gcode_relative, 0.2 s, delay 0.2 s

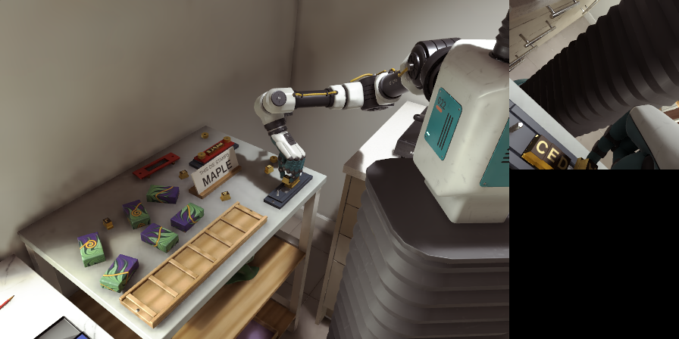R 268 -372 923, 14 17 -97, -77 64 0, 7, tips 15 32 124, 16 62 126, 7 45 63, -10 43 56, -22 42 51. Base. Camera 463 621 1654, -8 -81 -58, -100 7 4

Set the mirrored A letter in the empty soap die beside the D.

G91 G1 X0.0 Y0.0 Z-4.2 A0.1 B0.3 C-0.1 S0.0
